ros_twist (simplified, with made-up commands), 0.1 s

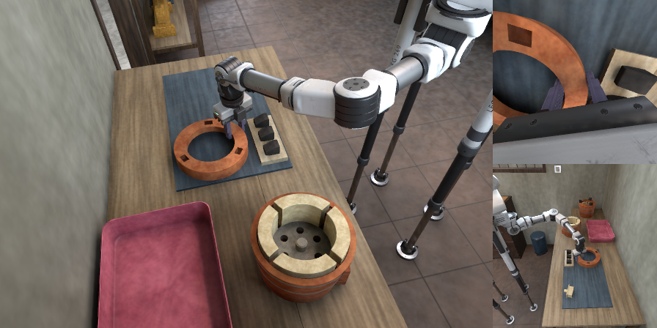R 643 -381 43, 0 -1 -100, -99 12 0, 39. Base. Camera 1158 250 834, -43 -49 -76, -71 70 -5

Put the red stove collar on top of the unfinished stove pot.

twist: {linear: {x: 0.000, y: 0.000, z: 0.090}, angular: {x: 0.00, y: 0.00, z: 0.00}}
gripper: {position: 0.029}
cmd_vel: {linear: {x: 0.000, y: 0.000}, angular: {z: 0.00}}
